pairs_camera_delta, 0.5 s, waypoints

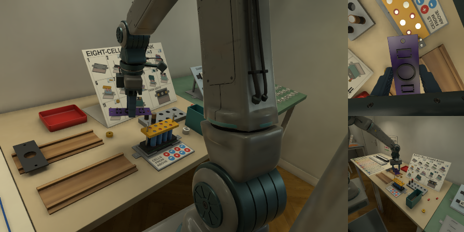R -136 -22 698, -12 87 48, 26 50 -83, 48. Camera 1282, 12 -87 -48

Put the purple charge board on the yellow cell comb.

position x=+78 y=+3 z=+22 rotation rx=+2.6 ry=-18.9 rz=-10.7 grip=-10
